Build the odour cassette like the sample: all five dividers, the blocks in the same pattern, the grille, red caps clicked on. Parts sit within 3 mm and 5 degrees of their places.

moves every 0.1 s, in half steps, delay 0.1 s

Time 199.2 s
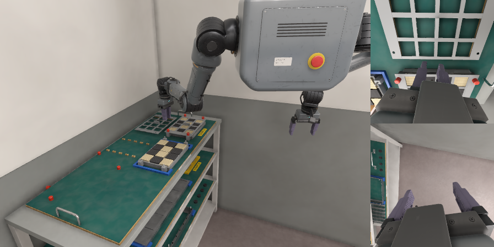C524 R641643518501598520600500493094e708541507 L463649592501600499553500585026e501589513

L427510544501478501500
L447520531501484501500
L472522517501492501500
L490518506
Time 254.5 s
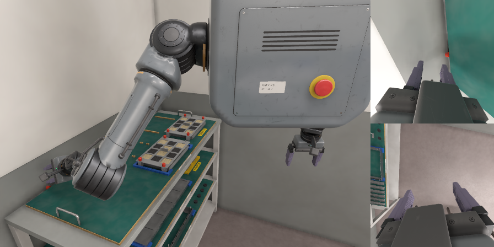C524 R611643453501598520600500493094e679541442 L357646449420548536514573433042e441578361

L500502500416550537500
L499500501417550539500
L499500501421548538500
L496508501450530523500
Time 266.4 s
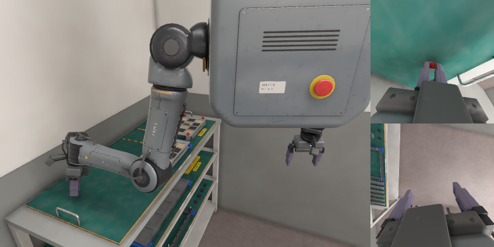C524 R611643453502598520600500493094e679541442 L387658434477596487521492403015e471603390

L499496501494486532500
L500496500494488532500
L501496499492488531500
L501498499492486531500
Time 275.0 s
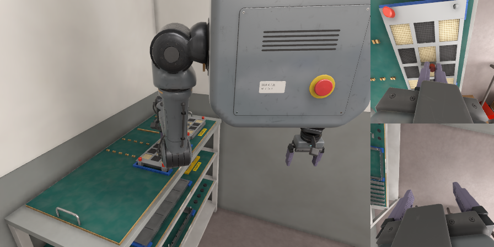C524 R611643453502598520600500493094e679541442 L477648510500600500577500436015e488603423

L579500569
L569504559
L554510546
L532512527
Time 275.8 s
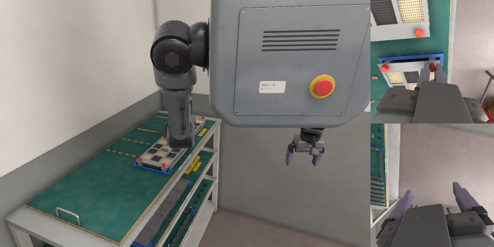C524 R611643453502598520600500493094e679541442 L496651527500600500577500436015e492598436

hold
L499502499
L499504499
L499506499
hold
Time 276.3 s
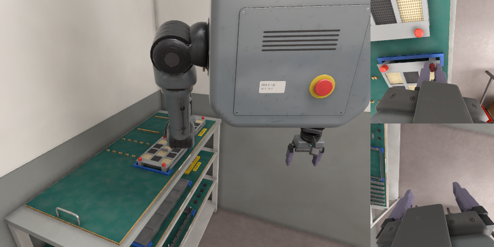C524 R611643453502598520600500493094e679541442 L496651527500600500577500436015e492598436

L500504500
L500506500
hold
hold
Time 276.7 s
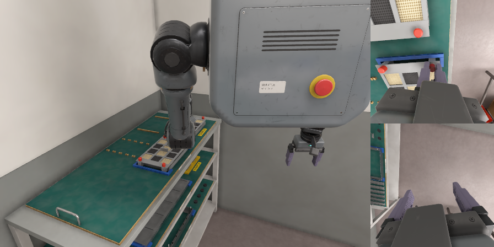C524 R611643453502598520600500493094e679541442 L496653527500600500577500436015e492598436

hold
L500504500
L500508500500500500510
L500506500500500500508
hold
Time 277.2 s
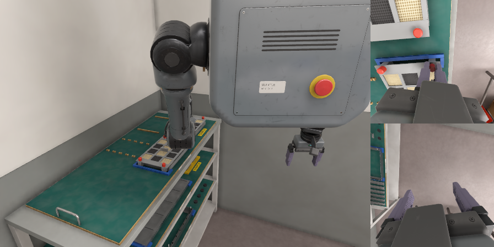C524 R611643453502598520600500493094e679541442 L496653527500600500577500436015e492598436

hold
L500498500
L500486500
L500474500
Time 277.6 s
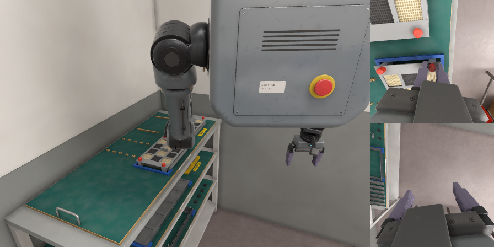C524 R611643453502598520600500493094e679541442 L496654527500600500577500436023e492598436

L500480500
hold
hold
L500500500500500500477
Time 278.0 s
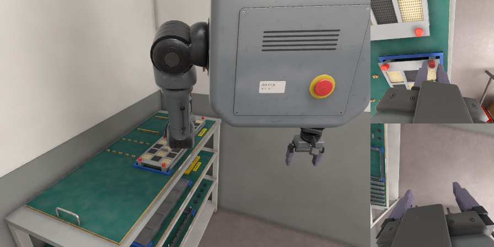C524 R611643453502598520600500493094e679541442 L496650526500600500577500436023e492598436

hold
hold
hold
hold
hold
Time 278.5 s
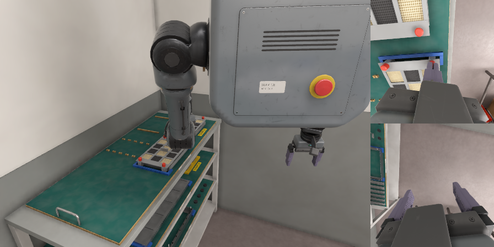C524 R611643453502598520600500493094e679541442 L496650527500600500577500436000e492598436

hold
L500506500
L500512500
L500518500
L500520500
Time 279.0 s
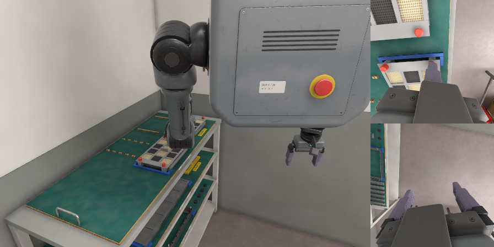C524 R611643453502598520600500493094e679541442 L496651527500600500577500436000e492598436

L500526497
L499530499
L499532499
L500528497
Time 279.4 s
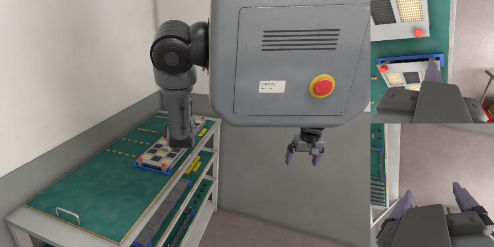C524 R611643453501598520600500493094e679541442 L496652527500600500577499436000e492598436

L500512497
L500496497501500501523
L499494499
L500494500
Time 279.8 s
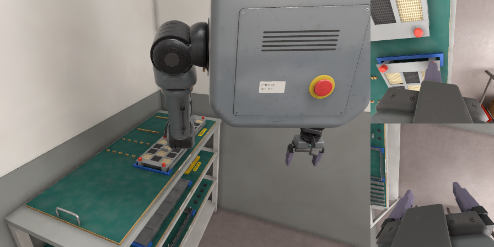C524 R611643453502598520600500493094e679541442 L496651526500600500577500436000e492598436

hold
hold
L500500500
L500502500
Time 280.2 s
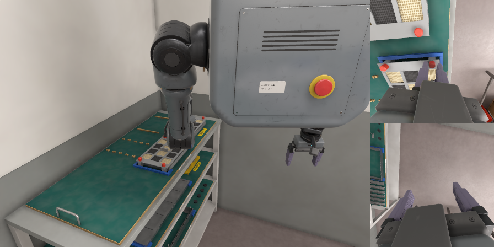C524 R611643453502598520600500493094e679541442 L496651526500600500577500436023e492598436

L500510500
L500518500
L500516500
L499508501
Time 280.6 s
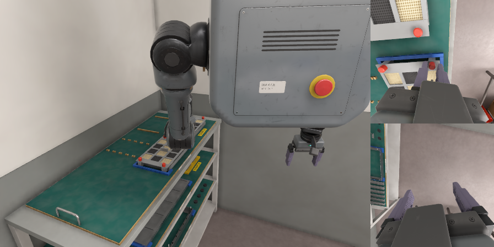C524 R611643453502598520600500493094e679541442 L496653526500600500577500436023e492598436

hold
L500502500
L500502500500500500477
hold
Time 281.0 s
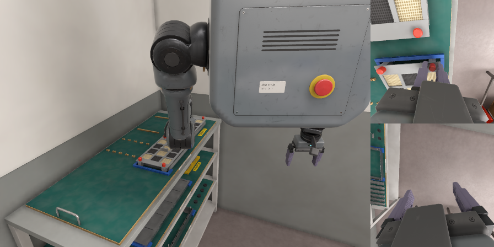C524 R611643453502598520600500493094e679541442 L496654527500600500577500436023e492598436

hold
hold
hold
hold
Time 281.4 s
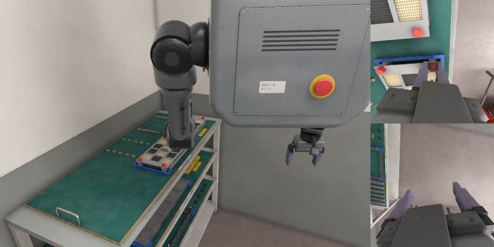C524 R611643453502598520600500493094e679541442 L496654527500600500577500436015e492598436

L500498500
L500496500
L500492500
hold
hold
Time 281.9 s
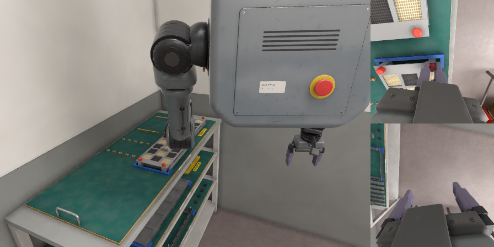C524 R611643453502598520600500493094e679541442 L496653526500600500577500436015e492598436

hold
hold
L501500501
L501502501
L499502501500500500511
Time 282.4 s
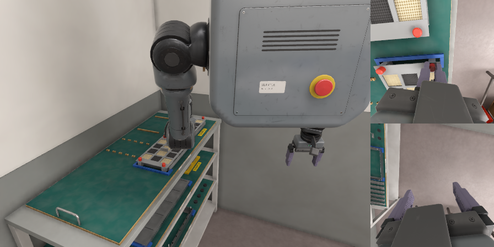C524 R611643453502598520600500493094e679541442 L496654526500600500577500436015e492598436

L499502501
hold
hold
hold
L500500500
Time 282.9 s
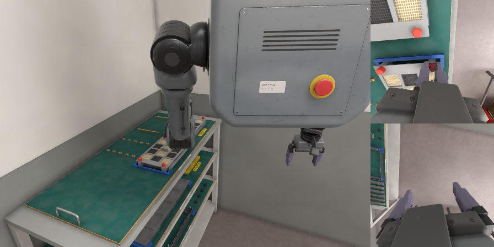C524 R611643453502598520600500493094e679541442 L496654527500600500577500436025e492598436

L501498499500500500540
L501492499500500500540
L499484501500500500540
L488468505500500500540
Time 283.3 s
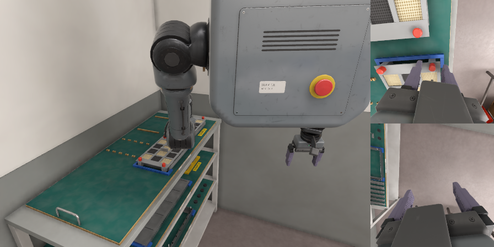C524 R611643453502598520600500493094e679541442 L496653526500600500577500436054e492598436

L477452510
L462446518
L453446523
L459460520
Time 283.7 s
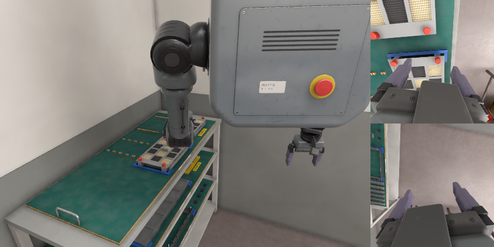C524 R611643453502598520600500493094e679541442 L491644529500600500577500436094e491597438

L471476512
L487490503
hold
L500500500
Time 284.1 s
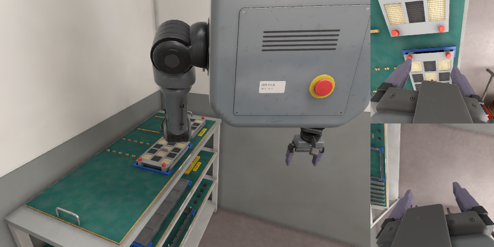C524 R611643453502598520600500493094e679541442 L485638532500600500577500436094e489595442

hold
hold
hold
hold
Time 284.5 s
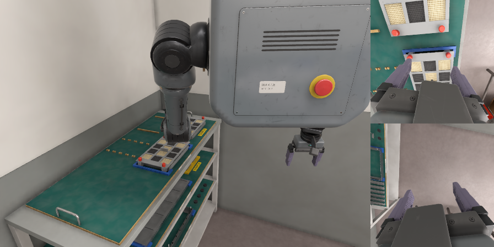C524 R611643453502598520600500493094e679541442 L484638532500600500577500436094e489595442

hold
hold
hold
hold
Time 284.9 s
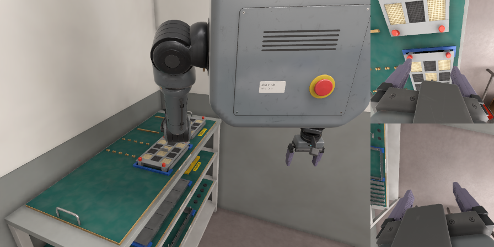C524 R611643453502598520600500493094e679541442 L484638532500600500577500436094e489595442

done
